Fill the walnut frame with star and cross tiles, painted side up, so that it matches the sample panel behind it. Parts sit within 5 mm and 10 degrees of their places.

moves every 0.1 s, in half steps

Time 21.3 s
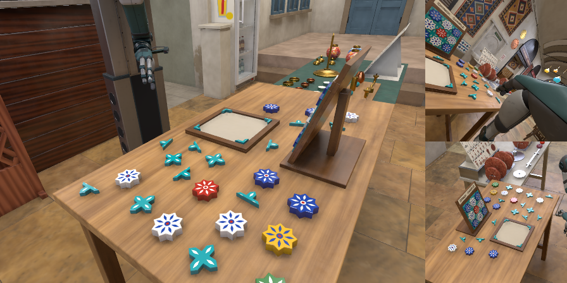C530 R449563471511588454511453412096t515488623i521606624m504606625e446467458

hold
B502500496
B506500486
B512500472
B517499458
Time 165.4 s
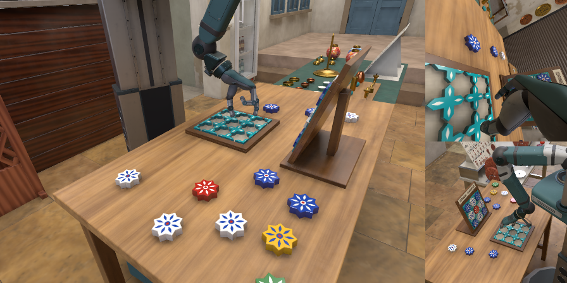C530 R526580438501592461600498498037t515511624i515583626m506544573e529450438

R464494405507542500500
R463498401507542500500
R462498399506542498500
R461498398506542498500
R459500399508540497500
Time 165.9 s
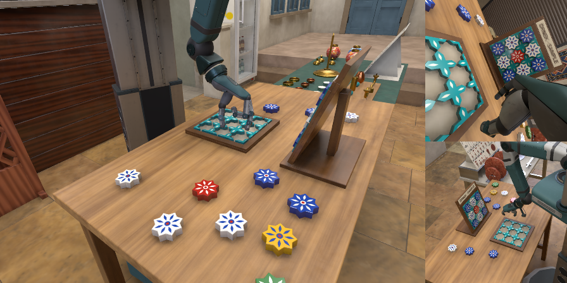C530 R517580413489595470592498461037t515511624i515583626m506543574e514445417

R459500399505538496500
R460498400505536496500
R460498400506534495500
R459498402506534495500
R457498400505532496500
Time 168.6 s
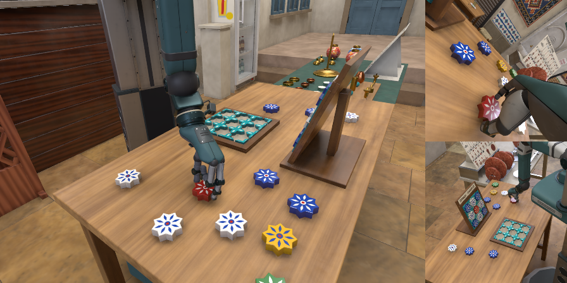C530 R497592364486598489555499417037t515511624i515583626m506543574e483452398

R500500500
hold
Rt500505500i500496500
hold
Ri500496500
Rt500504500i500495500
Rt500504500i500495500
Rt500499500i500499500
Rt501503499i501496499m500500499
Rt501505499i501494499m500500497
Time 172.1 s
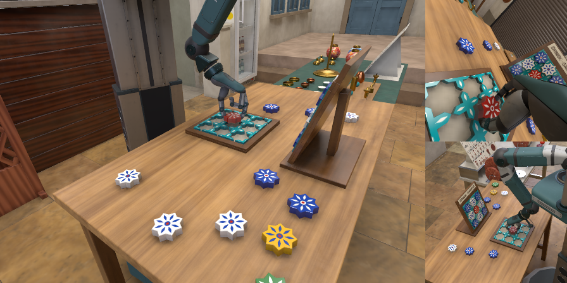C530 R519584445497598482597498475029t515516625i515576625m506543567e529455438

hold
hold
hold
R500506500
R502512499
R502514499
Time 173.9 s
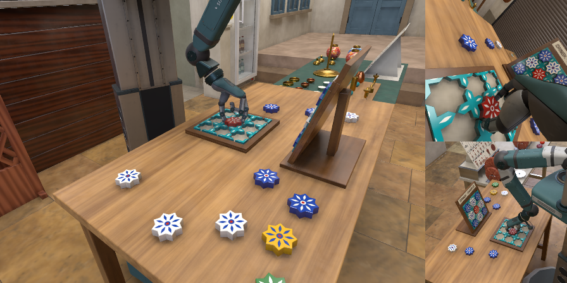C530 R519589445497598482597498475029t515516625i515577625m506543567e529459439

Rt500498500i500502500
Rt500496500i500504500
Rt500496500i500505500
Rm500500502
Rm500500504
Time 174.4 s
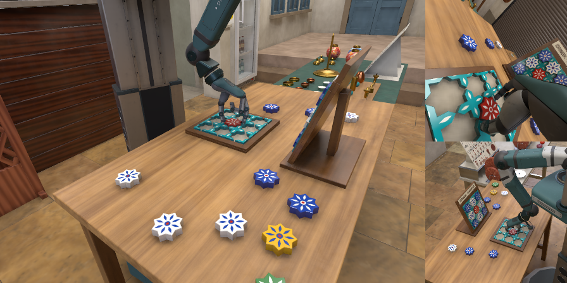C530 R519589445498598482597498475036t515512625i515581625m506543568e529459439

Rm500500505
R500498500m500500505
R500494500
R500488500
R500480500
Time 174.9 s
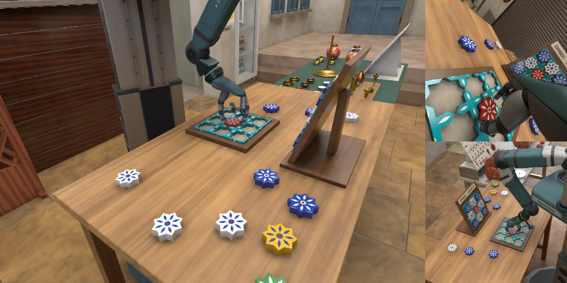C530 R519587445497598482597498475037t515511625i515582625m506543574e529458439

R507470500500500500500
R520462503501496502500
R540468504500492500500
R561482506500490500500
R581492506502488499500
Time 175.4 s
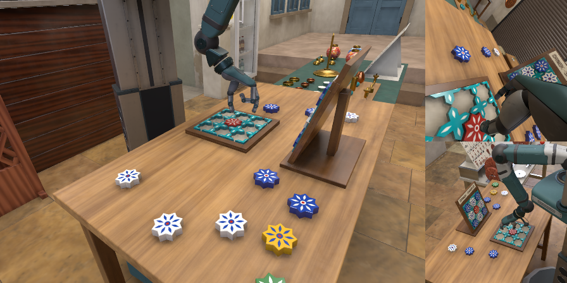C530 R529580446498598483598498481037t515511625i515582625m506543574e531447442

R595496508501486502500
R600498509500486500500
R604498511502488499500
R604500511502490499500
R604500511502490499500
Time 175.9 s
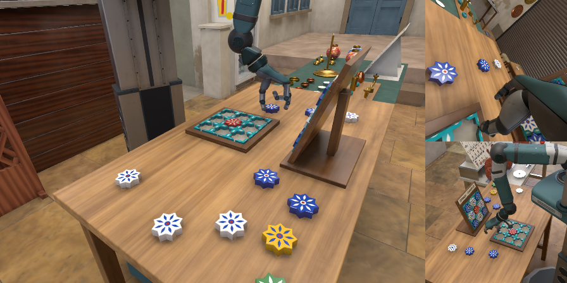C530 R556580448500599483600498492037t515511625i515582625m506543574e535440452

R603498510500492500500
R603498510500492500500
R603498510502492499500
R603498512502494499500
R601498511502494499500
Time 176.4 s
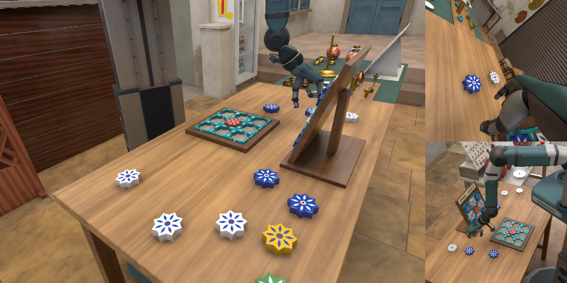C530 R581580450501599484600499498037t515511625i515582625m506543574e537441459

R601500511500494500500
R603498510502494499500
R603498510
R597498509502496499500
R587500508
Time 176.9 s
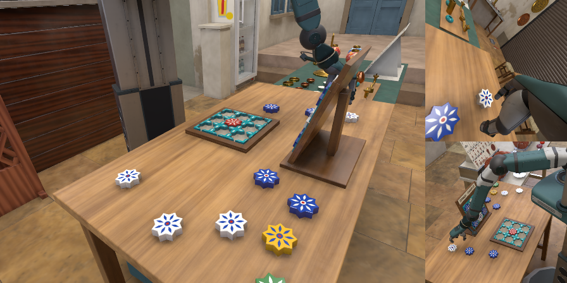C530 R611580453501599485600499503037t515511625i515582625m506543574e538450463

R570498509500496497500
R549498507
R527498503
R511500502
R503500500
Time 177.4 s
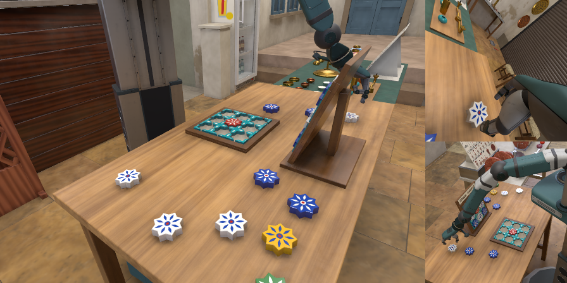C530 R620580454502599485600498504037t515511625i515582625m506543574e538457465

R500500500500500500500
hold
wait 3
R499514498
R499530498
R497542500
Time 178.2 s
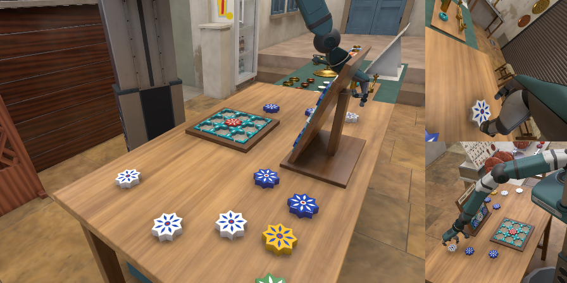C530 R620584454502599485600498504037t515511625i515582625m506543574e537461465

R498542501
R498538501
R500528500
R500520500
R500510500
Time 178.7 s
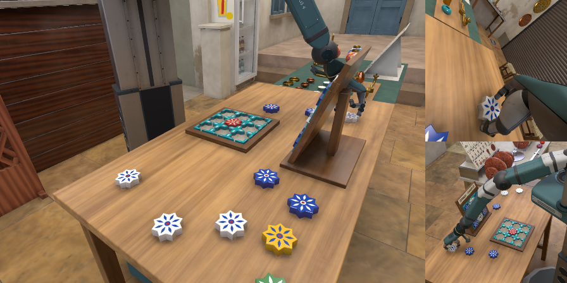C530 R620592454502599485600499504037t515511625i515582625m506543574e535471465

R500504500
hold
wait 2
Rt500505500i500495500
hold
Ri500495500
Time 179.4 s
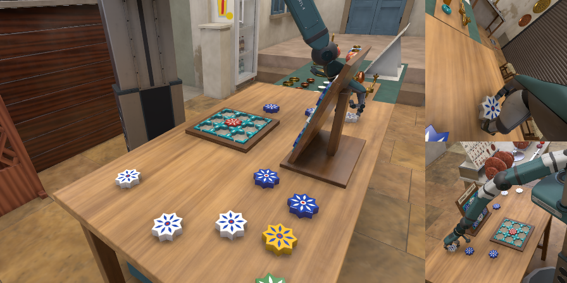C530 R620592454502599485600498504032t515514625i515579626m506543574e535472465

Rt500504500i500495500
Rt500504500i500499500
Rt500501500i500498500
Rt500504499i500495499m500500498
Rm500500497
R499500498507508500500t501506499i501493499m500500497
R499498496519526499500m500500497
R501498494528538497500m500500497
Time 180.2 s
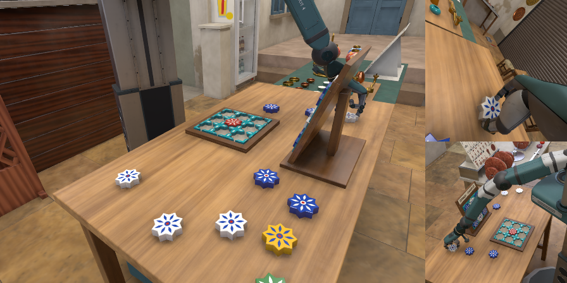C530 R620592454502600494600498492029t515516624i515576625m506543570e535472465

R501500494529542496500m500500497
R499494496524532495500
R499478498510516497500m500501498
R492466499
R480458500
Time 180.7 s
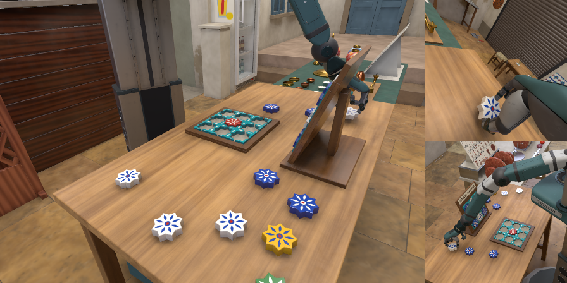C530 R619588454504600507596498473029t515516624i516576625m506544567e536467463

R460460502
R436466504498498501500
R417478505497498502500
R405490505497498502500
R397498505497498502500
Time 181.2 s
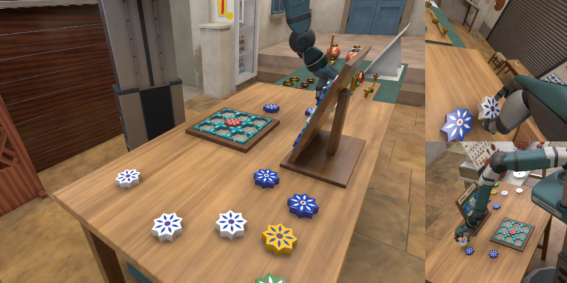C530 R599581454504600504597498475029t515516624i516576625m506544567e538448462

R396500506497498502500
R396500506497498502500
R396500506497498502500
R396502506497498502500
R396502506497498502500
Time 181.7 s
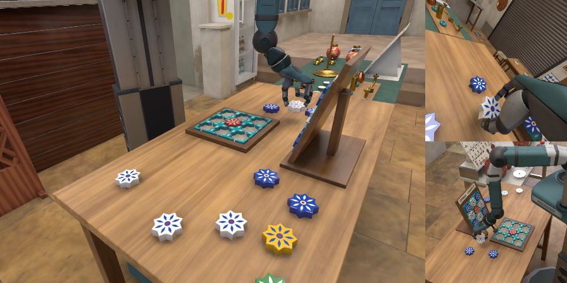C530 R571581456502600501597498476029t515516624i516576625m506544567e537441460

R395500504497498502500
R395500504497500502500
R396502506497500502500
R396502506497500502500
R402504504496502501500
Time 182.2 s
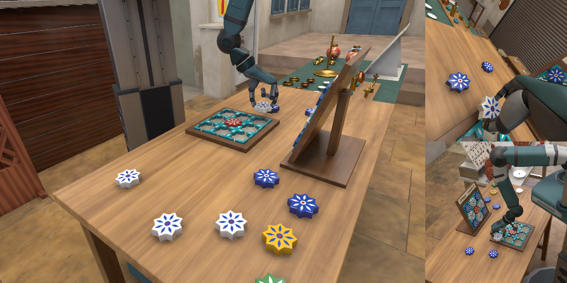C530 R546581457501600498597498476029t515516624i516576625m506544567e536443456

R411510503
R428514503498502501500
R448516503498502501500
R468512501
hold
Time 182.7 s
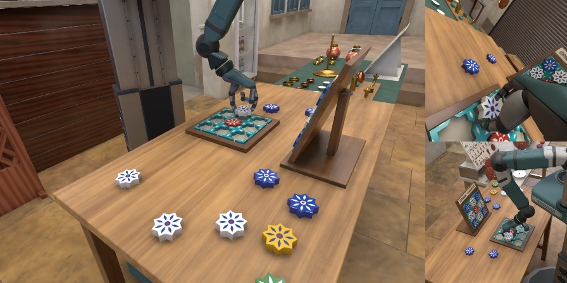C530 R529584458501600496597498475029t515516624i516576625m506544567e535452452

hold
hold
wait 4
R500506500501502502500
R500512500503504500500
R500514500
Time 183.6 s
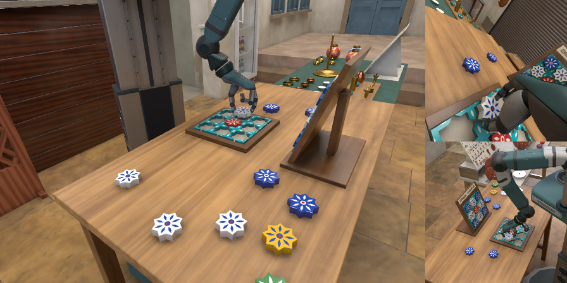C530 R529586458500600497596499474029t515516624i516576625m506544567e535453452

R500512500
R499510498
R500508500
R500506500
R500504500
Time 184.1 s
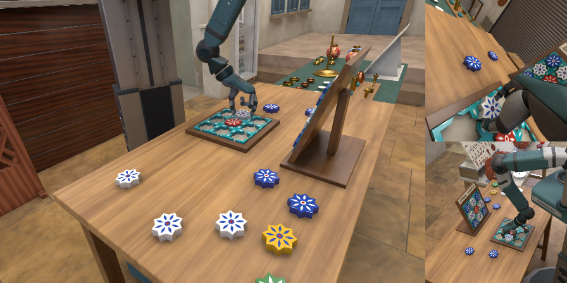C530 R529588458501600497596499473029t515516624i516576625m506544567e535456452

R500502500
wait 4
Rt500503500i500497500
Rt499500500i500499500
Rt500498500i500502500
Rt500496500i500504500
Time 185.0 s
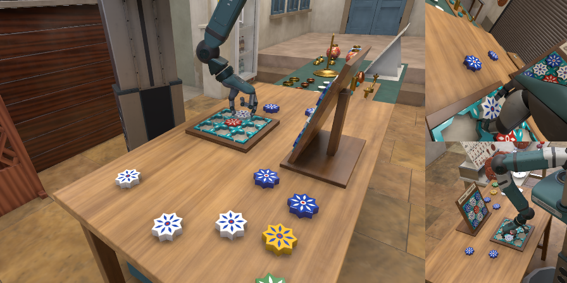C530 R529589458501600497596499473031t515514624i515577625m506544567e535456452

Rt500496500i500504500
Rt500497500i500504500m500500502
Rt500499500m500499504
Ri500502500m500499505
Rm500499505
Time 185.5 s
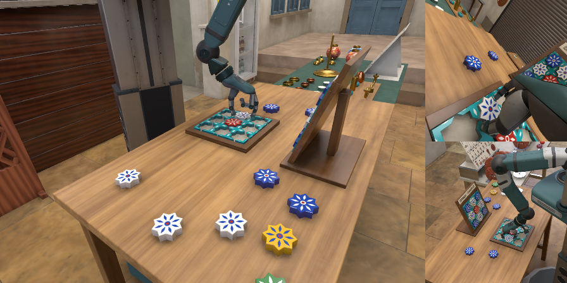C530 R529589458501600497596499473036t515511624i515582625m506543571e535456452

R500496500
R500488500m500500502
R500478500
R497470492500504500500
R490464480502510499500m500500501
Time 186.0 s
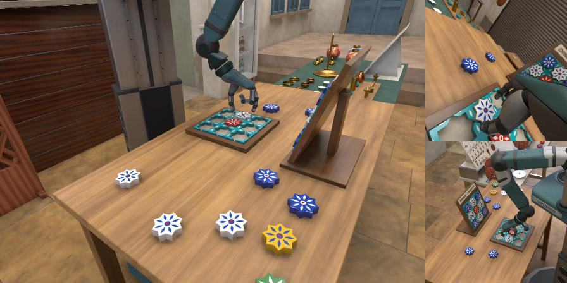C530 R528584457501600497596499472036t515511624i515582625m506543574e535452451

R482466461502518499500
R473480438502526499500
R464492420502534499500
R458498404502540499500
R453500398502544499500
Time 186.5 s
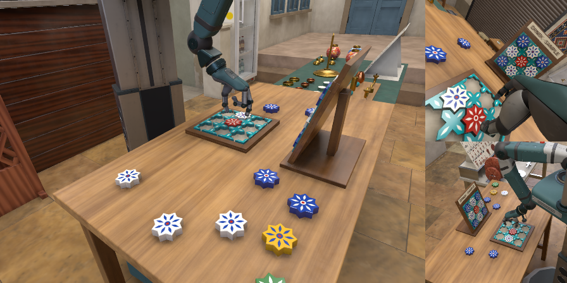C530 R521580441501600499585498448036t515511624i515582625m506543574e526448433

R452500396502544499500
R454500395502542499500
R454500395502540499500
R451500395502538499500
R451500395502536499500
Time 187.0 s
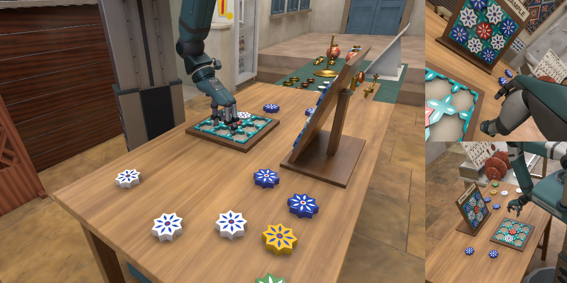C530 R509580411503600500557499418036t515511624i515582625m506543574e507444411

R450500396500534497500
R450498396499532498500
R451498397499530498500
R451500397500528497500
R451500397502526499500
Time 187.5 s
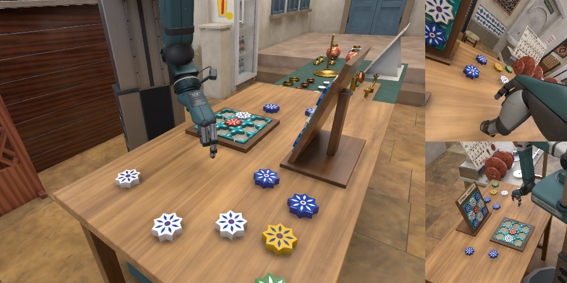C530 R498580387505600500534498406036t515511624i515582625m506543574e488441400

R451498397500524497500
R452498399500524497500
R452500399499522498500
R451500397499520498500
R452498399499518498500
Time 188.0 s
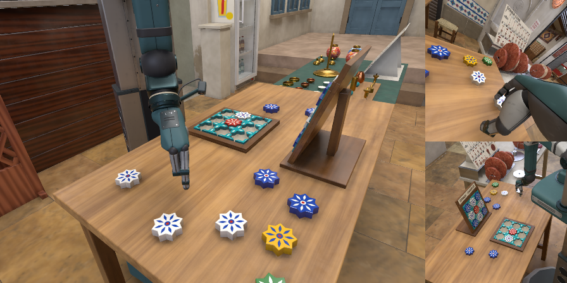C530 R485580357508600499512498401036t515511624i515582625m506543574e473440395

R454498405500516497500
R458498414499514498500
R465498431499512498500
R474498450499508498500
R485500472
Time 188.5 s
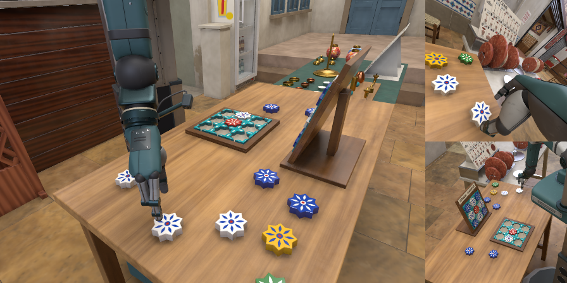C530 R477580339509600498501498400036t515511624i515582625m506543574e465443393

R492500489500502500500
hold
hold
hold
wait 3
R507514500
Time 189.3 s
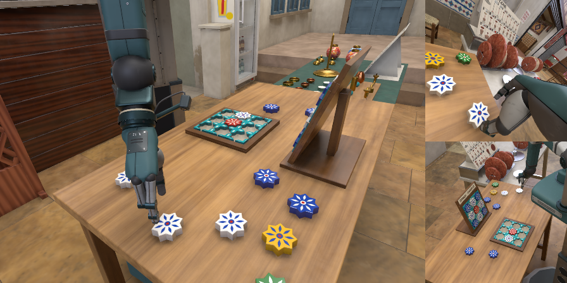C530 R476580338509600499501499400036t515511624i515582625m506543574e464444393

R512532499500498500500
R512542499
R507542500
R503536500
R501530502
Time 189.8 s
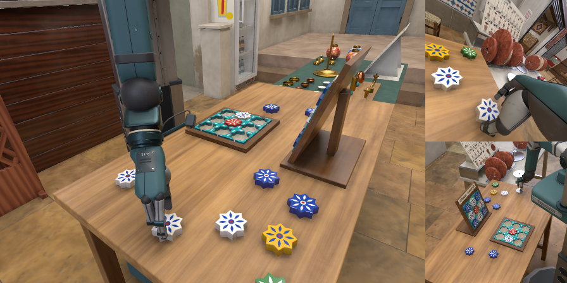C530 R478589338509600499502499400036t515511624i515582625m506543574e465454394

R501520502
R500510500498500501500
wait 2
R500500500500500500500
hold
Rt500505500i500495500
hold
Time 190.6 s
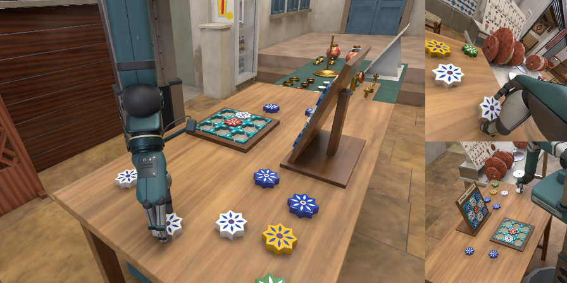C530 R479592338509600499502498400036t515511624i515582625m506543574e465457394

Ri500495500
Rt500504500i500495500
Rt500499500i499500500
Rt500503500i500496500m500500499
R500500500499502498500t500505499i500495499m500500497
R498500501499516488500i501494499
R494502502500532476500t501506499i501494499m500500497
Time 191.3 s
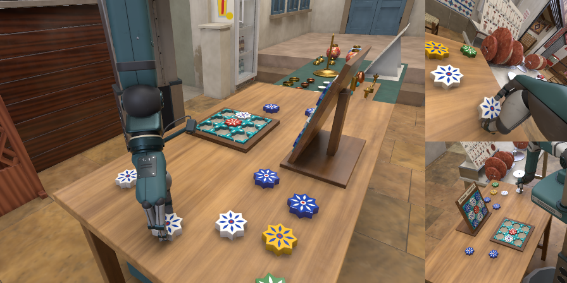C530 R479592338513599498497498400029t515516624i515576625m506543572e465457394

R494502502496538471500m500500497
R495498504495534472500t500506500m500500497
R497486502497522482500m500500497
R498472501498508494500
R504462512500500500500m500501498
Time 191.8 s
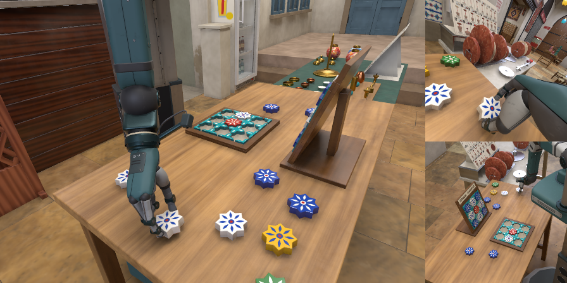C530 R478589338530595490474498404029t515516624i515576625m506543568e464455393

R510460527501496502500
R517464547500492503500
R524472567500490503500
R530484582501488502500
R533494590502486503500
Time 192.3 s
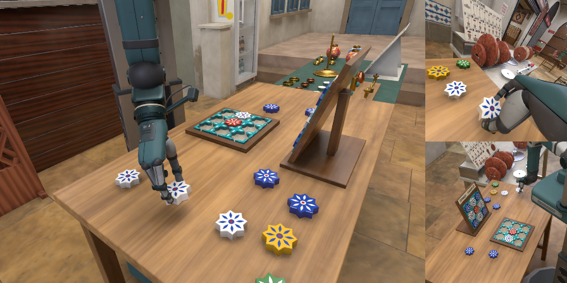C530 R483581352529595492480498402029t515516624i515576625m506544567e468445394

R533500594502484503500
R535502596501484502500
R537502596500482503500
R536500597500482503500
R536500595501480502500
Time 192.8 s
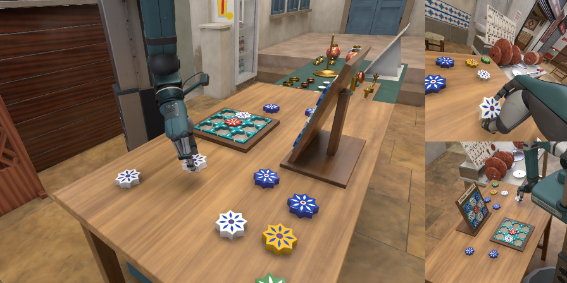C530 R491581378527596496496497400029t515516624i515576625m506544567e478445396

R536500595502478503500
R535500596501476504500
R536500597500476503500
R536502597501474502500
R537500596501472502500
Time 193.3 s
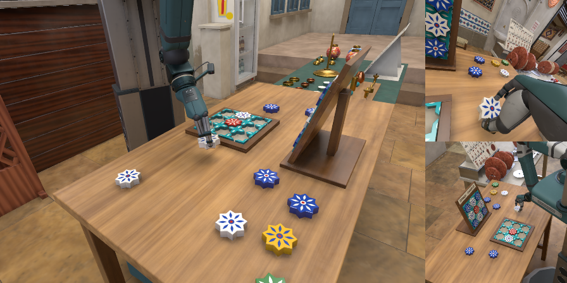C530 R499581403523597502518498402029t515516624i515576625m506544567e492449402

R537500596500470503500
R536502595500468503500
R533508590500468503500
R529512578498472501500
R522514558500478500500
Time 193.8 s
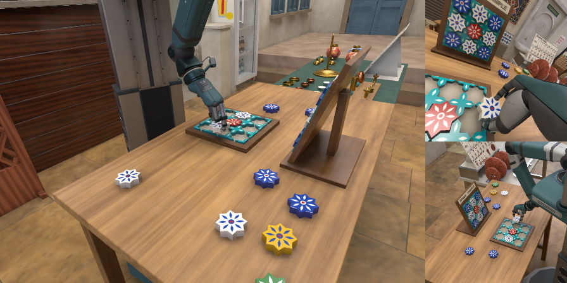C530 R507583427519598507544498410029t515516624i515576625m506544567e510456414

R515512538500484500500
R508508521
Rt502506500
hold
hold
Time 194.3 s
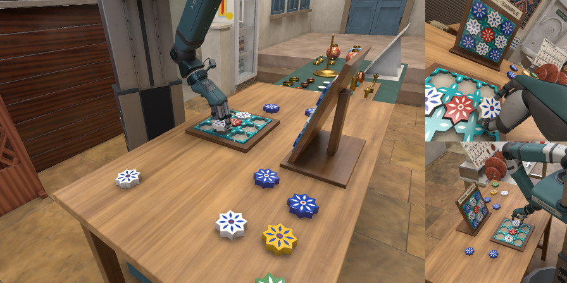C530 R509584432519598509550498414029t516516625i515576625m506544567e514459418

hold
hold
Rt499506499
hold
hold
R500506500500498503500
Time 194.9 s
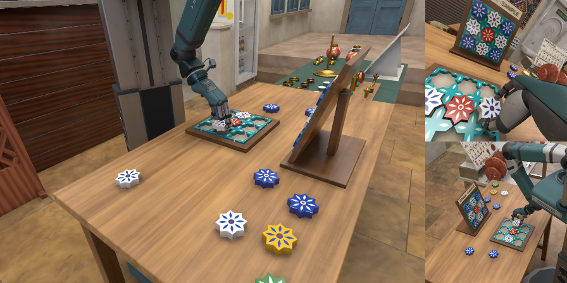C530 R509584432519598509550498414029t515516625i515576625m506544567e514458418

R499512498
R499514498
R500512497498498501500
R500510500
R500508500500500500500
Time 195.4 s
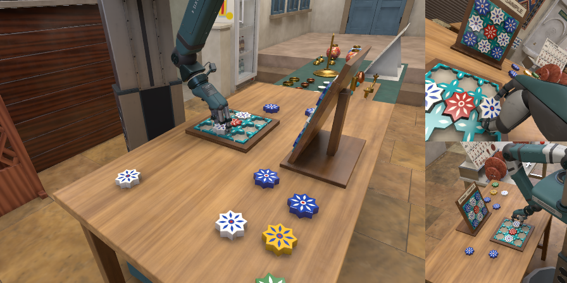C530 R509587432517598508552498415029t515516625i515576625m506544567e514461418

R500506500
hold
R500502500
R500500500
hold
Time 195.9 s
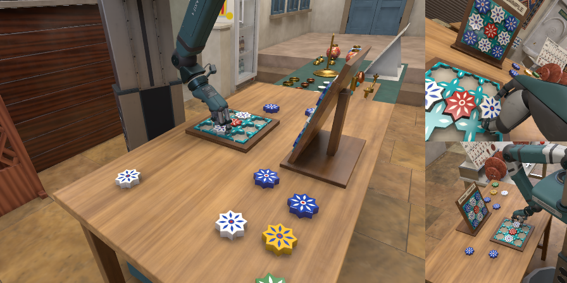C530 R509589432517598508552498414029t515516625i515576625m506544567e513462418

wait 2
R500500500t500503500i500498500
Rt501500500i500499500
Rt500498500i500502500
Rt500496500i500504500
Rt500496500i500505500
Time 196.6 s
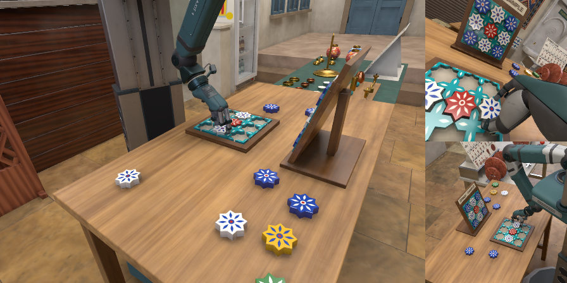C530 R509589432517598508552498414032t515514625i515578625m506544567e513462418

Rm500500502
Rm500499504
Rm500500505
R500498500m500500505
R500494500
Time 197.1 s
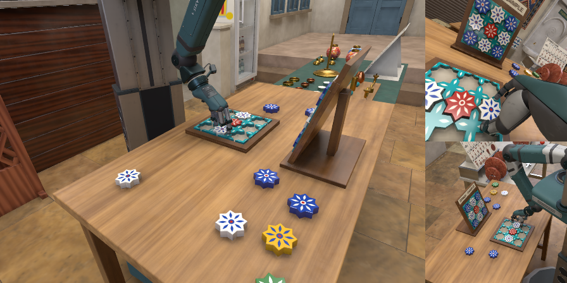C530 R509589432517598508552498414036t515511625i515582625m506544571e513462418

R500488500m500500502
R500478500m500500501
R494470495500502500500
R483464487498506501500
R468468473498512504500
